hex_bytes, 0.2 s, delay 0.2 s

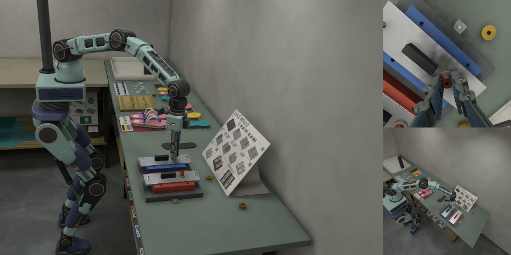R -14 737 1350, 0 100 -1, 30 1 95, 16. Base. Camera 1559, 3 41 91, 100 -8 0

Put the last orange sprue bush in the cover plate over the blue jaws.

800800800800800800C6D800800800
